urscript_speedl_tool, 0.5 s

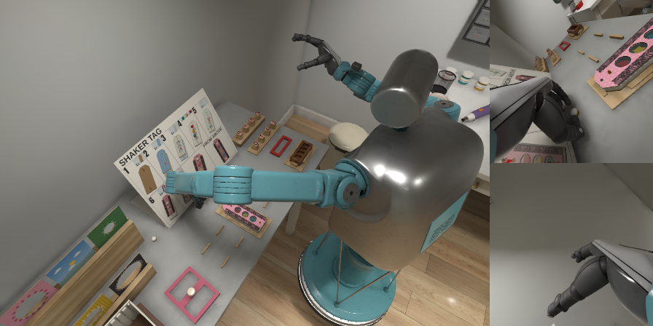R 173 552 885, -100 -5 -7, -5 -33 94, 96, tips 15 -12 123, 21 106 124, 4 106 125. L -136 962 602, 0 100 0, -56 0 -83, 15, tips 17 -26 106, 17 -68 108, 6 -43 75. Base. Camera 975, 0 79 62, 100 0 0

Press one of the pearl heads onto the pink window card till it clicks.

speedl(in_tool([0.000, 0.000, 0.000, 0.00, 0.00, 0.00]), a=5) # right
rq_move(0) # right
set_thumb([0.000, 0.000, 0.000]) # right
set_index([0.000, 0.000, 0.000]) # right
set_middle([0.000, 0.000, 0.000]) # right
speedl(in_tool([-0.007, -0.008, 0.020, 0.01, -0.01, 0.00]), a=5) # left
rq_move(216) # left
set_thumb([0.000, 0.000, 0.000]) # left
set_index([0.000, 0.000, 0.000]) # left
set_middle([0.000, 0.000, 0.000]) # left
set_base([0.000, 0.000, 0.000])
